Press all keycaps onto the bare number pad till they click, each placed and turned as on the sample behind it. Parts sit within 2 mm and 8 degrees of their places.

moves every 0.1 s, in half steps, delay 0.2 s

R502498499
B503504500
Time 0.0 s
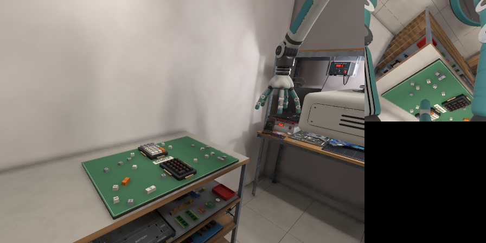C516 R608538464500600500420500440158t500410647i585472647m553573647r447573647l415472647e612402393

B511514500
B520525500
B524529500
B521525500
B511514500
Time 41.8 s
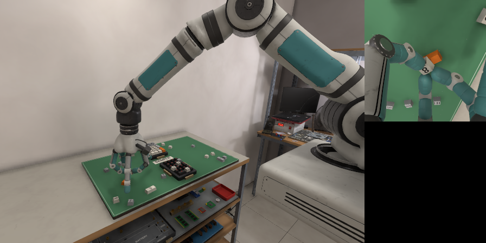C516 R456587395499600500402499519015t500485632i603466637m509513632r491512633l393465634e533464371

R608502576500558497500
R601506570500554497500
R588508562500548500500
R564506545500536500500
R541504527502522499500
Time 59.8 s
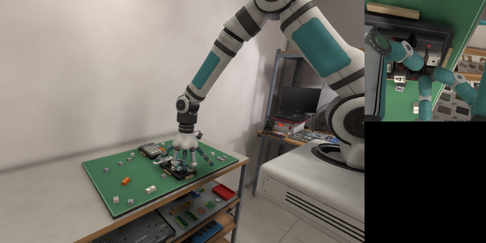C516 R501593411499599489494488401021t500483630i612464630m511515633r489515632l388464630e554451383

R473488500500498500500t500499500
R447492501503496500500t500502498
R420490501504496499500t500503497
R400490500504494499500t500502498
R392490500506494501500
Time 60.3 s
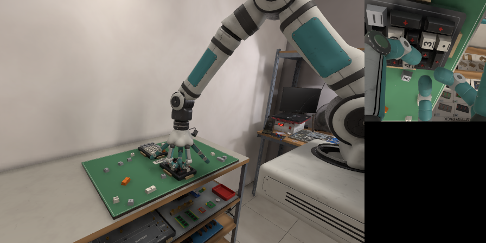C516 R494590411499599489496489401023t500479635i612464630m511515633r489515632l387464629e552451382

R391492501506494501500
R390494500506494501500
R388498501504494502500
R388500501504494502500
R390502500507494503500
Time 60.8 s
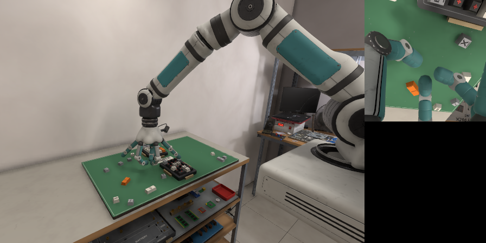C516 R464588411501600494501494400022t500481633i612464630m511515633r489515632l387463629e538464381

R392504500507494503500
R405506501504494502500
R418506502504496502500
R437502501504496502500
R457500498502498503500
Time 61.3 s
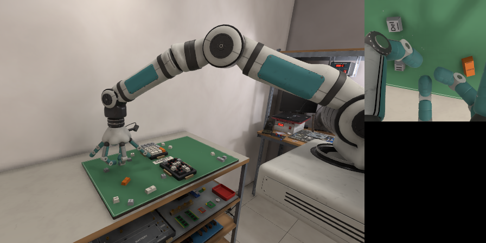C516 R434590411501600498507498400022t500481633i612464630m511515633r489515632l387464629e522486381

R477500499
R493498500
hold
hold
R503500500
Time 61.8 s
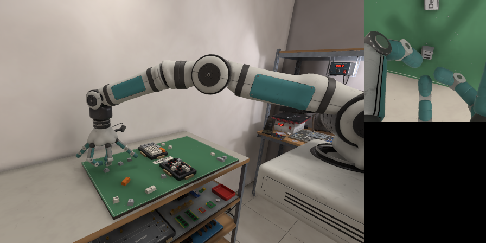C516 R423591411500600500509500400022t500481633i612464630m511515633r489515632l387463629e517501380

R506512501
R508526501
R507530500
R504528499
R504518499
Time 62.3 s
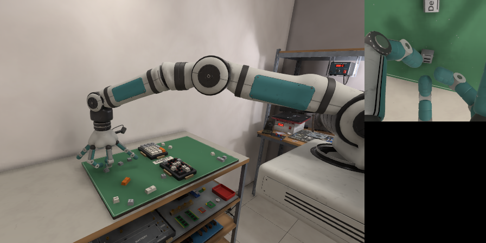C516 R424594412500600500509500400022t500481633i612464630m511515633r489515632l387463629e517502380

R504510499t500502500m498499500r501499500
Rt500505500m497496500r503496500
Rt500505500m497496500
Rt500505500m497496500r503496500
Rt500501500m497495500
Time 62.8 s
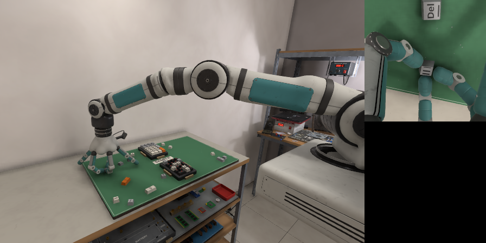C516 R424599412500600500509500400019t500483633i612464630m510514633r490514633l387463629e517505381

Rt500502498m498498498r501498498l502500502
Rt500503497i498501502l505501505
R503492500i496501503l506502505
R506480501i495501504
R517462503500510500500l503501503
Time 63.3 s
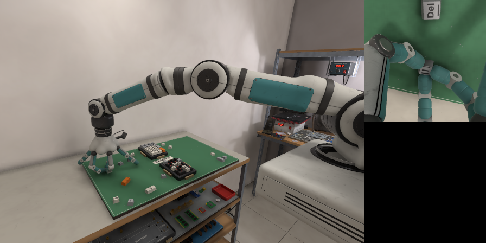C516 R424598412500600500509500400014t500485634i612464630m509512634r491512633l387463629e517505381

R533450508500524500500i495502504m499498498l505502504
R560448516502544499500i495502504
R587458522500564497500i495502504l503501502
R604472529499578498500l502500501
R612484533499586498500
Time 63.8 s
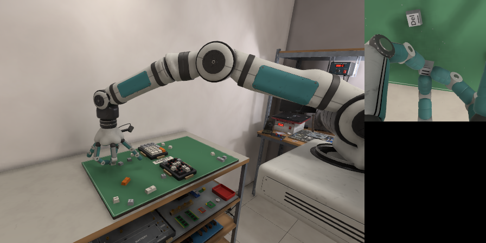C516 R429591413500600500496500400015t500485633i606465635m509512633r490512633l395466636e521490381

R616492533498588497500
R615498531498588497500
R616502533498588497500
R616504533496586498500
R607506530496582498500
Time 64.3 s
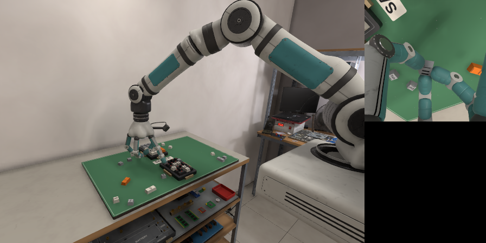C516 R461586422501600498422500438015t500485633i602467638m509512633r491512633l398466638e536467385

R595508526496572498500
R570506519499552498500
R543502512500532500500
R520500503500514500500
hold
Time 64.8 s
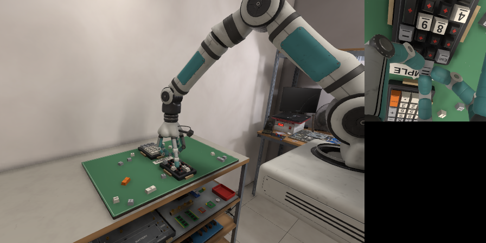C516 R487588430499600495400499503015t500485633i602467638m509512633r491512633l398466638e549457389

hold
R503510500496496498500
R504522499494492499500t500502499m499499499r501499499
R503522500t500501500r501500500
R503514500t500499500m500501500r500501500
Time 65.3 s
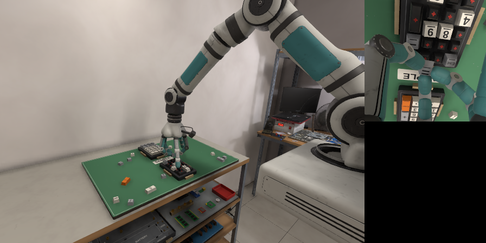C516 R489588430499600495400500509015t500485633i602467638m509512633r491512633l398466638e550457389

Rr499501500
R502500499t500498500m501501500
R502500499t500498500m501501500r499501500
Rt500496500m502503500r498503500
R500494500501500502500t500496500r499502500
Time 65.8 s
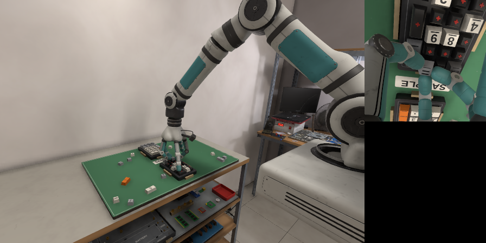C516 R489593430500600492400500506016t500484633i602467638m509513633r490513633l398466638e548459391

R496486501503500505500t500496501
R484486499510500515500i502499498l498499498
R474492499515500521500t500501500i506498495l494498495
R483502500510502515500i508497493l492498494
R494508502i508498494l493498495
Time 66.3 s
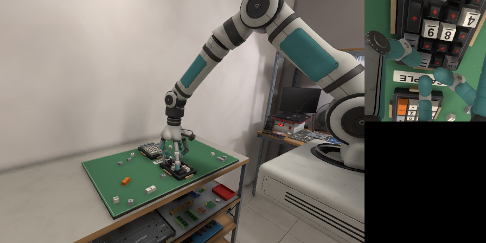C516 R487591431495600496400495506023t500480633i602467638m511516633r489515633l398466637e549457389

R503514500500500503500i506498495l495499496
R503514500l497499498
R503512500t500498502m500499499
Rt500497504i502500498
R500508500t500496505i503499497
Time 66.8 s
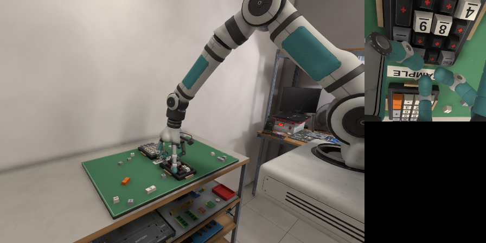C516 R484593431488599500401488506021t500484630i612464630m511516633r489515633l389464631e549457389

Rt500495506l498500498
R500506500
R500494500t500494507l498499498
R503482500l497499497
R516482508500498500500t500495505
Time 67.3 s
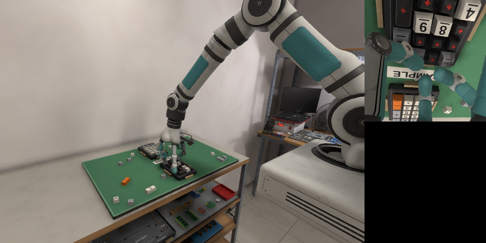C516 R484593431488599501401488506021t500483630i611464631m511515632r489515633l389464631e549457389

R534486517502494499500t500498501l498499498
R562488532500488497500t500502498
R586488545499484496500t500503496
R604488556500480493500t500503497
R612492561501478492500
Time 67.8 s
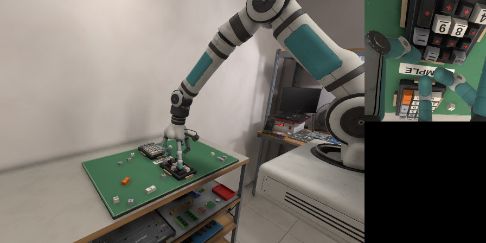C516 R489590433489599501401489503024t500478636i611464631m511515632r489515633l388464630e554454389

R614498564501478492500
R614504564501478492500
R608506558501478492500
R595508551501482492500
R570506536503488493500
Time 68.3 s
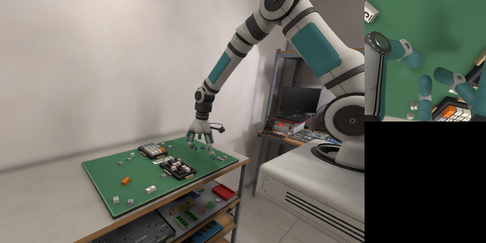C516 R520589451495600499402495481022t500481633i611464630m511515632r489515633l387463629e566451396

R543504523502492496500
R520502511
hold
hold
hold
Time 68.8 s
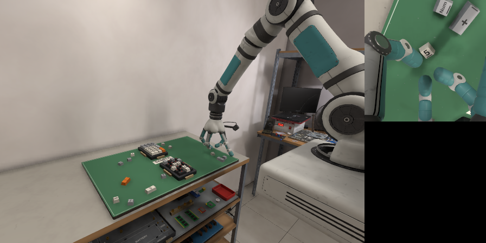C516 R537591460500600500404499470022t500481633i611464630m511515632r489515633l387463629e571452401

R502512496500498500500
R504526492
R504532492
R502528496
R500520497
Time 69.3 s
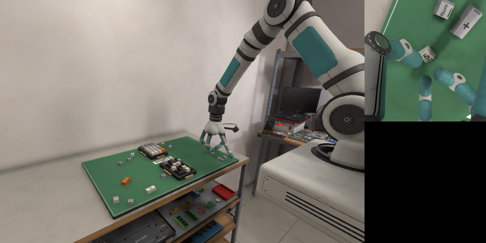C516 R537594459500600500405500470022t500481633i611464630m511515632r489515633l387463629e570453402

R502510499t500502500i501500499m499499500r501498500
Rt500505500m497496500r503496500
Rt500505500r503496500
Rt500505500i502499498m497496500r503496500
Rt500505500m497496500r503496500
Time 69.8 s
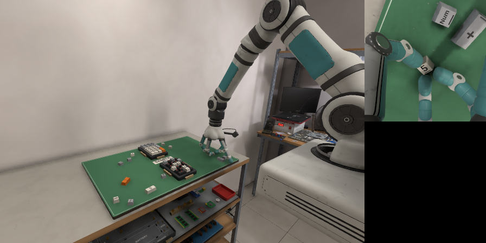C516 R537598459500600500405500470021t500482633i611464631m511515632r489515633l387463629e569456404

R502500499t500502499m499499499r501499499l501500501
R502500499t500502497i499500500m499498497r502498497l503501503
R502494499i497501502l504502504
R500482497500498500500i497501503l505502504
R493464490500488500500i499501501m499498499r501498498l504501503
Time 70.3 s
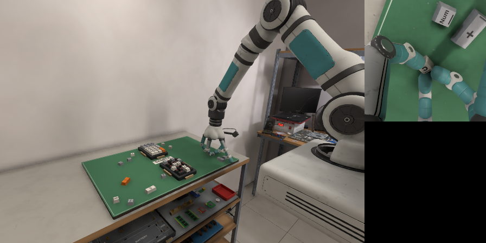C516 R537598459500600500405500470014t500486634i611464631m509512633r491512634l388463629e569456404

R483452480500474500500
R465456461500450500500i500500499l505501504
R447468442500428500500
R436480430500412500500
R431488427500406500500
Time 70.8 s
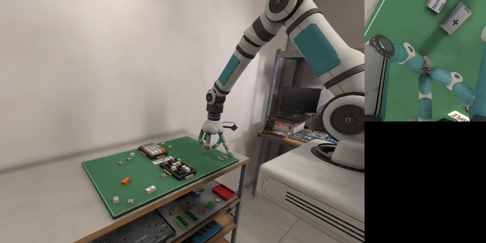C516 R532590454500600500413500450014t500485633i605466636m509512633r491512633l393465634e570450398

R428494423500402500500
R428498423498402501500
R431502424498402501500
R432504425498402501500
R435506429498408501500
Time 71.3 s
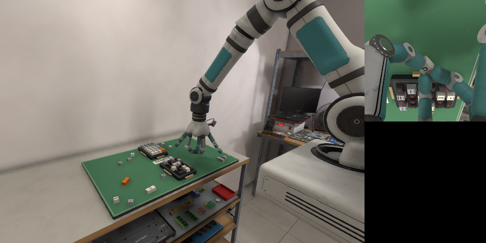C516 R513587434501600500484501401014t500485633i602467638m509512633r491512633l397466638e562448387

R442508438498420501500
R459506456498442501500
R476502473498464501500
R491500487500484503500
hold
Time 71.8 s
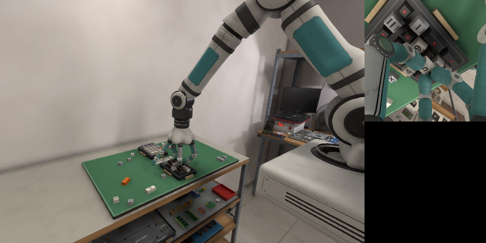C516 R496589417501600500558500419014t500485633i602467638m509512633r491512633l397466638e554450381

hold
hold
hold
R503506500500502500500
R502512499500504500500t500502499i504499497r501499499l499500499
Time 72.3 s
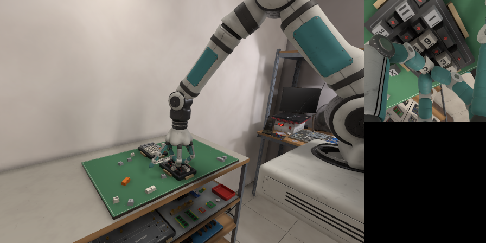C516 R495589415500600500564500423014t500485633i602467638m509512633r491512633l397466638e553450380

R502514499500504500500t500501500i501500499m499500500l499500500
R502510499t500499500i501500500m500501500r500501500
R503506500m501501500r499501500
R503502500t500498500i502499498m501501500r499502500
Rt500496500i506498495m502503500r497503500l496499496
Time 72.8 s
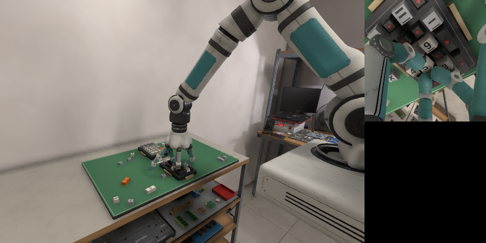C516 R495592415500600500562500422014t500485633i601467639m509512633r491512633l396466637e551452381

Ri507498494l494498495
R505494497499500498500t500497500
R507488495495500496500
R512488489489500491500i503499498l498500498
R517494483484500487500i503499498l498500498
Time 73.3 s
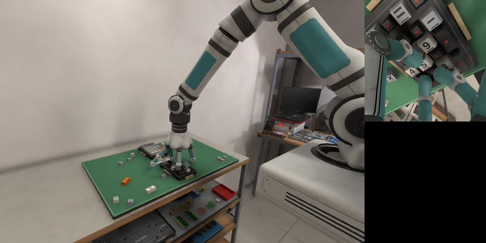C516 R495592415501600499562499422022t500481633i608465633m511515633r489515633l391464632e551452381

R512502486489500491500i503499498l497499498
R507510495i502499498
R503514498
R503514498t500500501
Rl499500499
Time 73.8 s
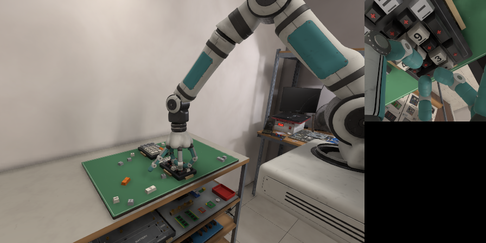C516 R497592412508599491562488422022t500481632i612464630m511516633r488515633l387463629e550453383

Rt500498504
R507508495
Rt500497505l498499498
R507506495t500496506
R507494495t500495506
R505482494t500495506l499500499
R495482486500504500500t500496504
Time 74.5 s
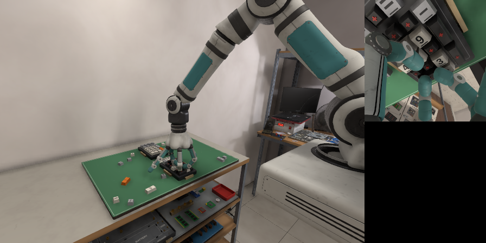C516 R497593413507599492562489422021t500483630i613463629m511516633r488515633l388464630e550454383

R481488474501510502500t500499500
R461490449501518502500t500502497
R442488428504526502500l498499498
R430488412505530504500
R423492405506532505500t500501499
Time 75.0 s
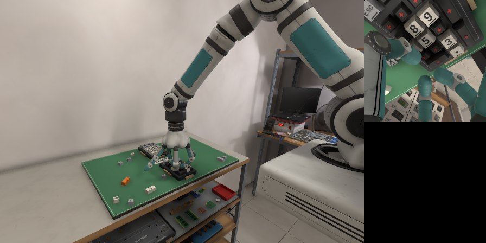C516 R494590408506599491557489419024t500478636i613463629m511516633r488515633l389464631e550452379

R421498402508534504500l499500499
R422502401507536503500
R427506407505534504500
R436508420505528504500
R454506442504520502500l498499498
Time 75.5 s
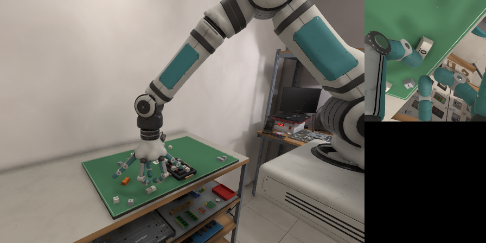C516 R473589383502600497531496405022t500481633i613463629m511516633r488515633l387463629e541455366

R473502465501514502500
R490500485
Rl499500499
hold
hold
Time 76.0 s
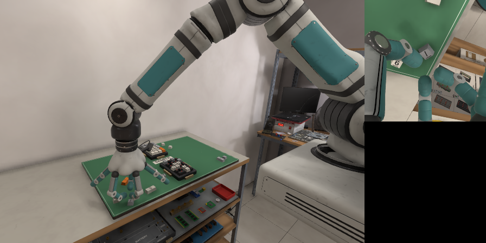C516 R459591367501600500511500401022t500481633i613463629m511516633r488515633l387463629e535460359

R502498499
R502500499
R504512499
R507524500501502502500
R507530500
R506528501
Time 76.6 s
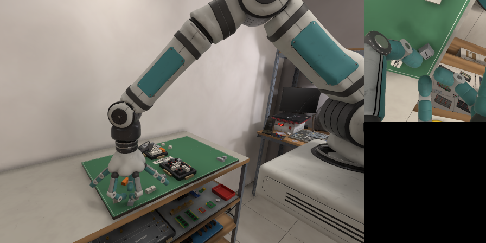C516 R459592367500600500511500401022t500481633i613463629m511516633r488515633l387463629e535460359

R503520500
R503510500
hold
R504500499
Rt500502500m499498500r501499500
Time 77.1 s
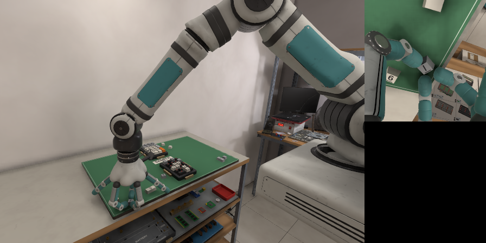C516 R460598367500600500510500401022t500481633i613463629m511516633r488515633l387463629e532463360

Rt500505500m497496500r503496500
Rm497496500
Rt500505500m497495500r503496500
Rt500501500m500499500r503496500
Rt500502498i499500501m499498498r502499498l502500502
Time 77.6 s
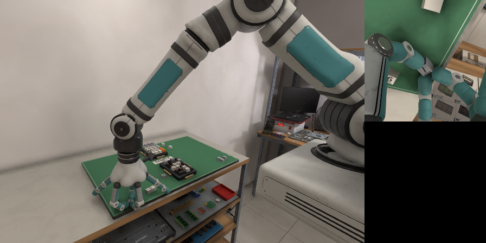C516 R460599367500600500510500401016t500484633i613463629m509513633r490513633l387463629e532463359

R503498500i497501503m498498497r502498497l505501504
R503490500i496501504r501499497l505502505
R504480502i496502504l504502504
R508464511500496500500i496501503r501499499l505502504
R516452526500492500500m499498498l502500502
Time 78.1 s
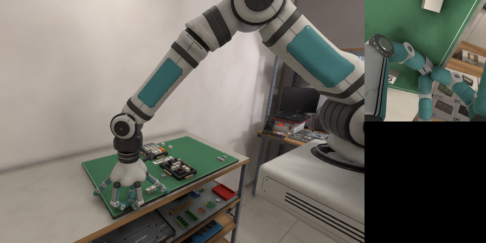C516 R460598367500600500510500401015t500485633i611464631m509513633r491512633l391464632e532463359

R527454549500486500500
R540466570500478500500i497501502l502500501
R547478587500474500500i495502503l502501501
R550486595500472500500
R551492596502470499500i497501502l503501502
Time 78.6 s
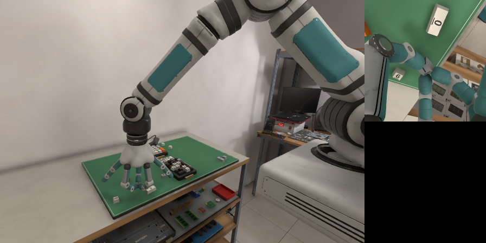C516 R466588377500600500521500402015t500485633i606465635m509513633r491513633l394465635e540456364

R554498597502470499500
R554502597502470499500
R551504596500470500500
R548506589500472500500
R544506579502476499500
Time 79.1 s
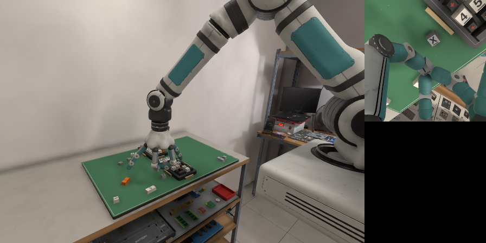C516 R479587404500600500547500412015t500485633i602467638m509513633r491513633l398467638e547453375

R532504558502482499500
R520502535502490499500
R510502515
R504500502501498502500
hold
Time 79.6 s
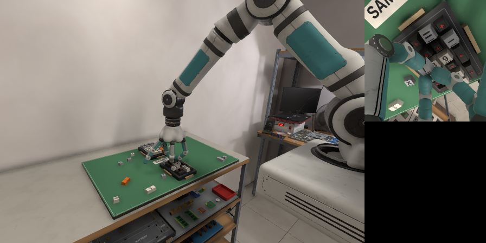C516 R488589422500600500563500422015t500485633i602467638m509513633r491513633l398467638e550454384

hold
R503506500
R503512500m499498499r500499499
R503514500t500501500m500499500r500499500
R503510500t500499500m500501500r500501500
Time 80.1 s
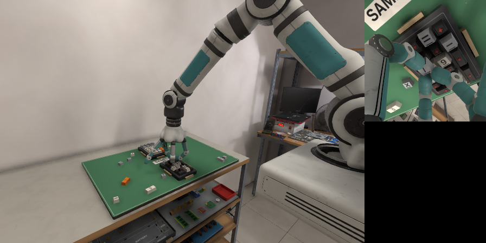C516 R489590423500600500564500423015t500485633i602467638m509513633r491513633l398467638e550454384

R503506500m501501500
Rt500498500r499501500
R503500498m501501500r499501500
R503498498t500497500i502499499m502502500r498502500l498499499
R503492498499500498500i504499497l496499497
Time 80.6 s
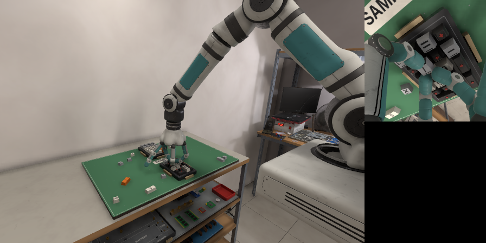C516 R489593423500600500564500423016t500484633i602467638m509513633r491513633l398467638e548456385

R507488495495500496500i505498496l495499496
R512490486489500491500i506498495l494498495
R516494481484500487500i507498495l493498495
R514502488489500491500l494498495
R507508495i504499497
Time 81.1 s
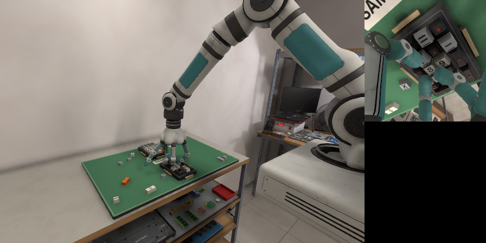C516 R490591421503600496564495423022t500481633i606465634m511515633r489515633l394466635e548456385

R504512499499500498500
R503514500
R503512498l499500499
Rt500497504
hold
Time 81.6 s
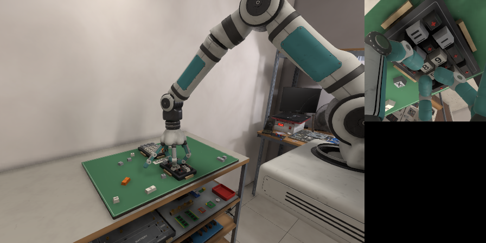C516 R491593420508599491563488424021t500483630i612464630m511515633r489515633l388464630e547458387

Rt500496505
R505504497
R505494497t500495506
R504482495500502500500t500495506
R495482489500510500500
R484486477500522500500t500499500
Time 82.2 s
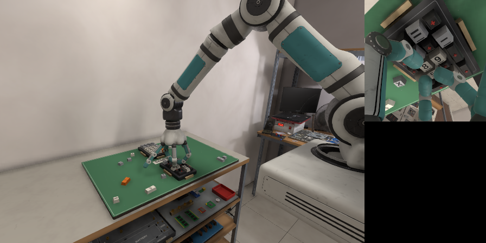C516 R491592419508599491563488423022t500481633i612464630m511515633r489515633l387464629e547458386

R464490457501544502500t500502498
R448490437504564502500t500502497
R437490425507576503500t500502498
R434490421507580503500
R436492423504580502500
